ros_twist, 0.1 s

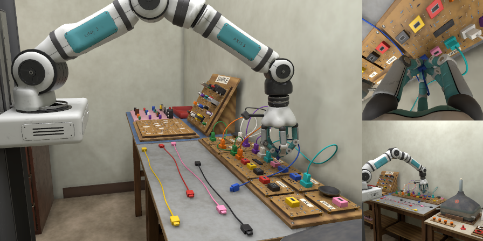R 737 -132 81, 9 0 -100, 100 -2 9, 7, tips 0 -12 145, 14 0 140, 6 10 141, -6 10 141, -15 -1 140. Base. Camera 237 -888 373, 24 95 -22, 97 -24 0

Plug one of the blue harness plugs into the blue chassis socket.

twist: {linear: {x: 0.043, y: -0.016, z: -0.006}, angular: {x: 0.00, y: 0.00, z: 0.00}}
gripper: {position: 0.000}
thumb: {thumb_x: 0.000, thumb_y: 0.000, thumb_z: 0.000}
index: {index_x: 0.000, index_y: 0.000, index_z: 0.000}
middle: {middle_x: 0.000, middle_y: 0.000, middle_z: 0.000}
ring: {ring_x: 0.000, ring_y: 0.000, ring_z: 0.000}
little: {little_x: 0.000, little_y: 0.000, little_z: 0.000}
cmd_vel: {linear: {x: 0.000, y: 0.000}, angular: {z: 0.00}}
